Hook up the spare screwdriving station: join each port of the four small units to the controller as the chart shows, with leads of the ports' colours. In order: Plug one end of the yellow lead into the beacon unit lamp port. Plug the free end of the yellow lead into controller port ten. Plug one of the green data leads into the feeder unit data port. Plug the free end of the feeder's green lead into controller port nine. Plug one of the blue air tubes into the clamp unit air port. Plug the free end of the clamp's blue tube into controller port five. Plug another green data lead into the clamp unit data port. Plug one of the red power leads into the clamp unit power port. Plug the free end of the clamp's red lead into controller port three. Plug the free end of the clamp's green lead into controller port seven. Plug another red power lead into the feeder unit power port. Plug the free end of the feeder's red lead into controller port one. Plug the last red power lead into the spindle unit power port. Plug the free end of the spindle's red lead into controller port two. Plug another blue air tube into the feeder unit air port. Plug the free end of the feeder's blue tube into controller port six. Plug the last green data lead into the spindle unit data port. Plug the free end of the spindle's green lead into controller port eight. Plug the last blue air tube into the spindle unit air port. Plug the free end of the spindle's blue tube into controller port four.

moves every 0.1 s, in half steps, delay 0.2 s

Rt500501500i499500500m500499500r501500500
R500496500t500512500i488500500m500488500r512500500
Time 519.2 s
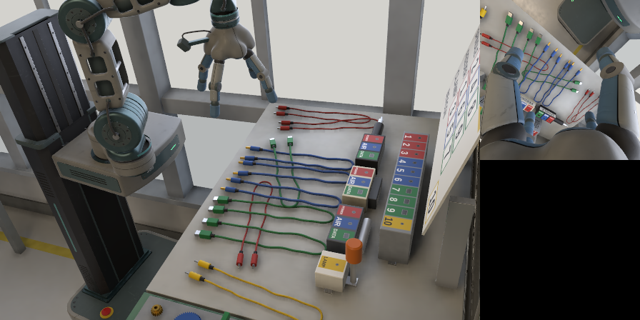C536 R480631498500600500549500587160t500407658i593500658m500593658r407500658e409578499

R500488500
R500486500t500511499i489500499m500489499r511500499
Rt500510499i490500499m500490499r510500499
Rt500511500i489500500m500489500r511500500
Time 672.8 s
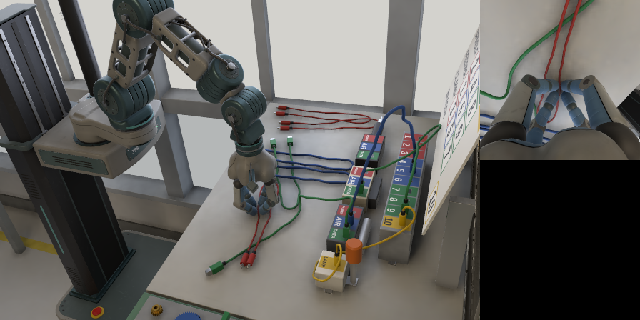C536 R486687461500600500429500570010t500485657i514500656m500514656r486500656e440577495

R483500541500520500500i504500502r496500502
R480500548500524500500
R475502548502526501500t500499500
R474502545502524501500
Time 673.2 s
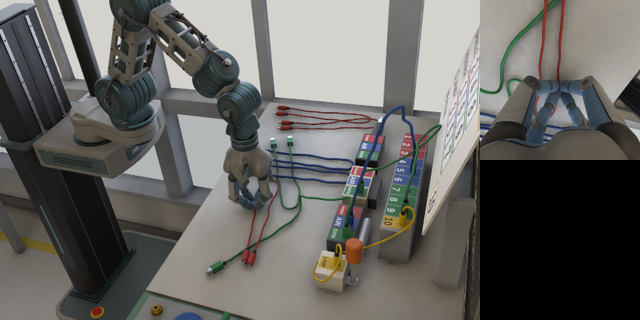C536 R483687467501600499437501578011t500484658i515500657m500515657r486500657e438575498

R481504531502516501500r498500501
Rm500501500
R498502504
Ri501500500
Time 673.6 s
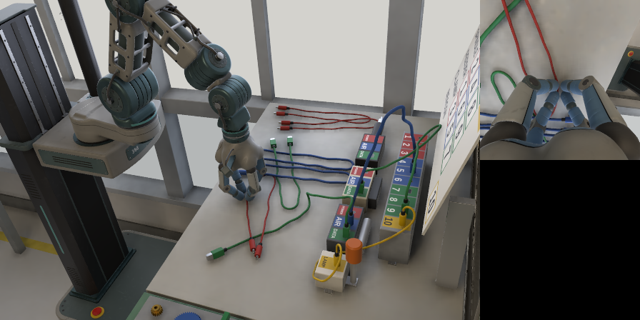C536 R479687475501600500449501586012t500484658i515500657m500515657r485500657e435572504

Rr497500501
R500500500500500500500
hold
hold
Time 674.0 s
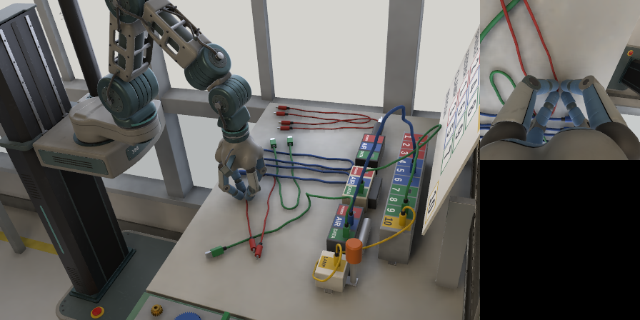C536 R479687475501600500449500586013t500484658i516500657m500516657r485500657e435572504

hold
hold
hold
hold
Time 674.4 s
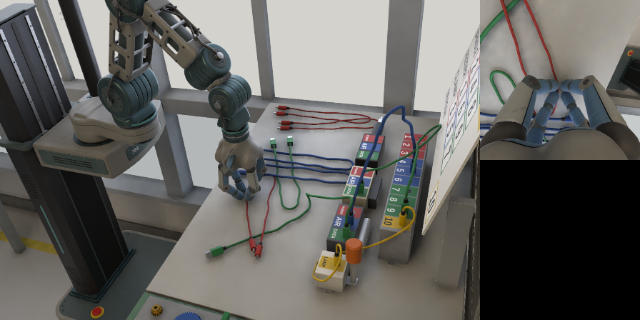C536 R479687475501600500449500586013t500484658i516500657m500516657r484500658e435572504

hold
Rt500492500i508500500m500508500r489500500
R500498500r488500500
Rr488500500
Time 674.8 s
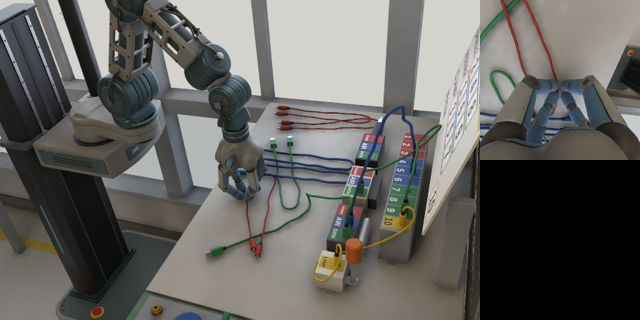C536 R479687475501600500449500586013t500484658i516500657m500516657r483500658e435572504

R500496500r497500500
R500480500r502500500
R501460494r504500500
R503452475496500498500
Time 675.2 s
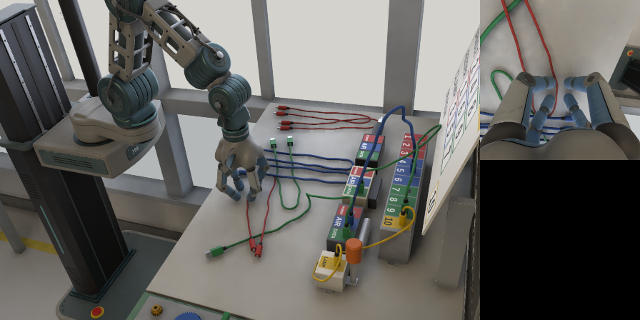C536 R479686475500600500449500586028t500476658i523500657m500523657r472500658e434572504

R507454452495498496500
R511458430494498495500
R514462414490498493500
R516464406490498493500
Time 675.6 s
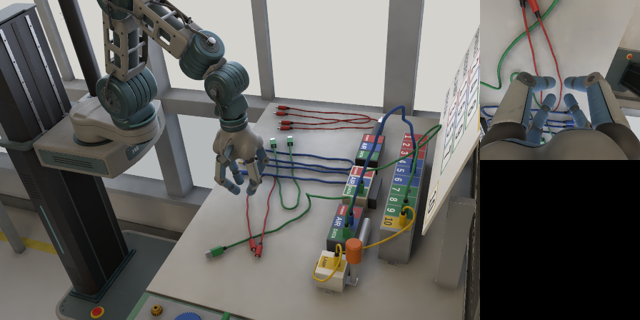C536 R480676468503600497449504586029t500476658i524500657m500524658r476500658e430570505

R514468405490498493500
R513484407
R515504412500498500500
R513534425506498505500
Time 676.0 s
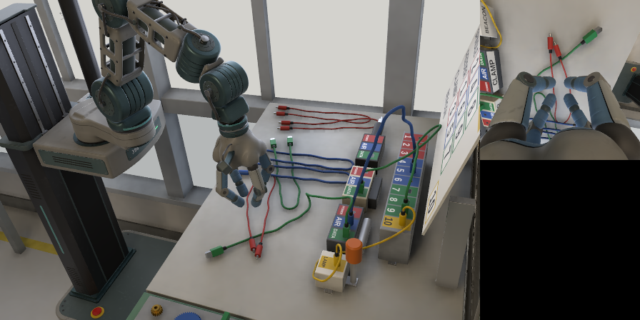C536 R483669448508599491448512584029t500476658i524500657m500524657r476500658e430572498

R509554443511500510500
R507552461511500510500
R505540476508500506500
R501522487505500503500
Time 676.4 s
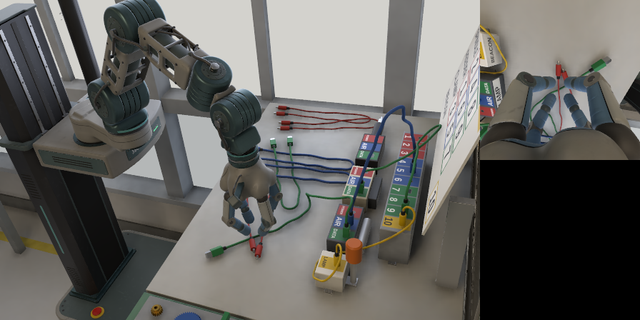C536 R485676433502600497447504585029t500476658i524500657m500524657r476500658e437581484

hold
hold
hold
hold
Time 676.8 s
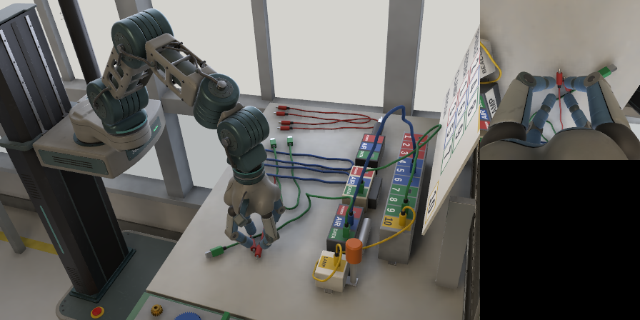C536 R486680431500600501447499585029t500476658i524500657m500524657r476500658e440586478

R501502498505502498500t500505500i495500500m500495500r505500500
R501502494514502498500
R499506488522500495500t500505500i495500500m500495500r506500500
R500508487528500491500t500505500i495500500m500495500r506500500
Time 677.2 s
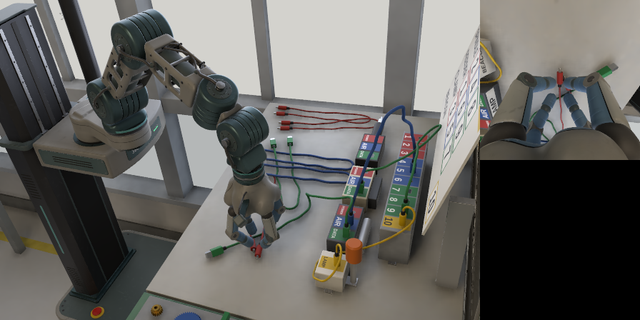C536 R486680431501600503447498585025t500478658i522500657m500522658r478500658e440587477

R498506486530502492500t500503500i497500500m500497500r503500500
R495506487525502494500t500507497i489500495m500489495r511500495
R493506492515500496500t500502500i497500500m500497500r502500500e481578432
Rt500507496i489500494m500489494r512500494e485550457
